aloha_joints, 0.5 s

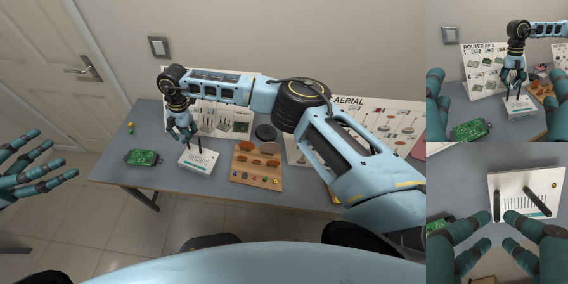R joints 86 3 -92 67 -88 86 10, 489 51 1000, -6 4 -100, -58 -81 0, 13, tips 18 -14 131, 19 15 131, -19 14 131, -19 -15 131. L joints -27 16 59 140 -64 77 -134, 339 303 1181, 71 -70 -7, -70 -71 7, 112, tips 19 66 131, 19 -66 131, -19 -66 131, -19 66 131. Torso joints 767. Base. Camera 125 -9 1457, 57 -8 -81, -14 -99 0
[-0.477, 0.273, 1.036, 2.440, -1.118, 1.352, -2.343, 1.00, 0.019, 0.066, 0.131, 0.019, -0.066, 0.131, -0.019, -0.066, 0.131, -0.019, 0.066, 0.131, 1.509, 0.050, -1.598, 1.171, -1.539, 1.505, 0.170, 0.12, 0.018, -0.014, 0.131, 0.019, 0.015, 0.131, -0.019, 0.014, 0.131, -0.019, -0.015, 0.131, 0.767, 0.000, 0.000, 0.000]

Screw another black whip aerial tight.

[-0.477, 0.273, 1.036, 2.440, -1.118, 1.352, -2.343, 1.00, 0.019, 0.066, 0.131, 0.019, -0.066, 0.131, -0.019, -0.066, 0.131, -0.019, 0.066, 0.131, 1.527, 0.054, -1.624, 1.179, -1.560, 1.573, -1.133, 0.12, 0.018, -0.014, 0.131, 0.019, 0.015, 0.131, -0.019, 0.013, 0.131, -0.019, -0.014, 0.131, 0.767, 0.000, 0.000, 0.000]
